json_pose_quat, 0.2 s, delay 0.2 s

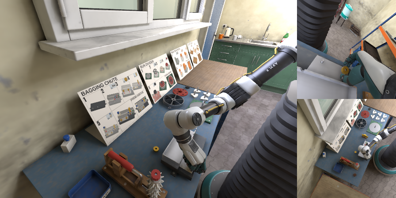R 431 -313 49, 1 -1 -100, -8 100 -1, 32, tips 17 25 124, 24 72 125, 7 72 125, -10 40 65, -22 39 60. Base. Camera 798 -218 586, -59 -59 -55, -73 69 4
{"arm": {"position": [0.431, -0.313, 0.049], "rotation": [0.003, -0.041, 0.999, -0.005], "gripper": 0.032, "thumb": [0.017, 0.025, 0.124], "index": [0.024, 0.072, 0.125], "middle": [0.007, 0.072, 0.125], "ring": [-0.010, 0.040, 0.065], "little": [-0.022, 0.039, 0.060]}, "base": [0.000, 0.000, 0.000]}

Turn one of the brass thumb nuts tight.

{"arm": {"position": [0.431, -0.315, 0.049], "rotation": [0.003, -0.073, 0.997, 0.000], "gripper": 0.037, "thumb": [0.014, 0.020, 0.124], "little": [-0.021, 0.039, 0.060]}}
